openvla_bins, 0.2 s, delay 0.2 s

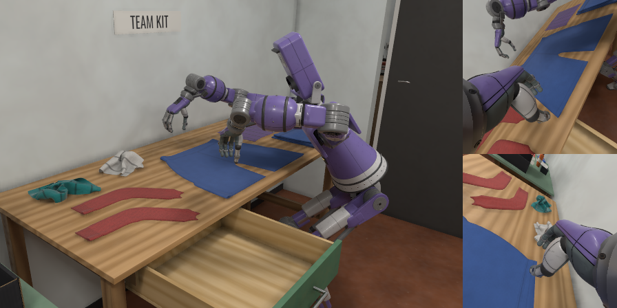R -241 -115 1801, -3 94 35, -81 19 -55, 50, tips 15 14 124, 21 79 125, 4 80 125, -12 80 122. L 5 9 1464, -3 94 35, 36 33 -87, 50, tips 15 -15 124, 21 -79 125, 4 -80 126, -12 -80 122. Base. Camera 1491, 3 -94 -35

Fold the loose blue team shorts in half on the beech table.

122 137 133 128 122 126 134 128 128 128 128 128 128 128 128 128 128 128 128 125 137 135 127 154 138 132 128 128 128 128 128 128 128 128 128 128 128 128 128 128 128
